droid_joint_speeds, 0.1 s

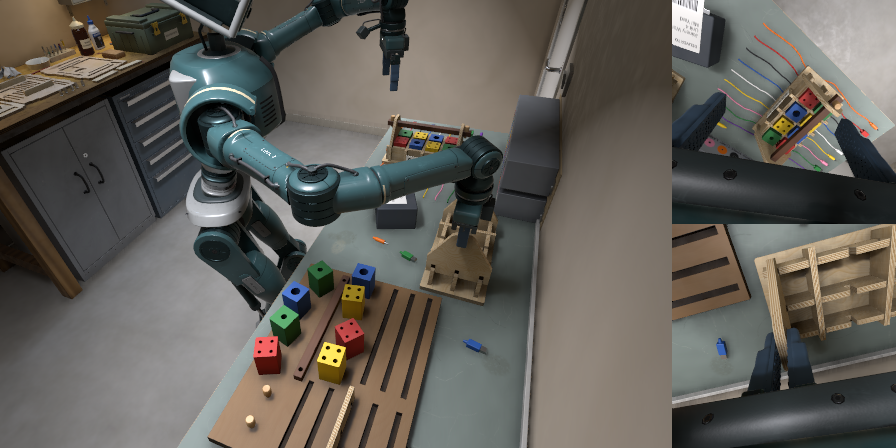R joints 90 58 -88 73 -88 89 -138, 534 -409 1008, 5 5 -100, 45 89 7, 8. L joints 110 28 -87 88 -73 103 -118, 465 112 1164, 0 0 -100, 0 100 0, 110. Torso joints 425. Base. Camera 232 -1022 1599, 4 76 -65, 100 -8 -3

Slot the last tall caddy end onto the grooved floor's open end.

[0.03, -0.02, -0.03, 0.08, -0.07, 0.04, 0.11, 1.00, 0.02, 0.05, 0.02, 0.08, 0.01, 0.00, 0.03, 0.00, -0.001, 0.000, 0.000, 0.00]
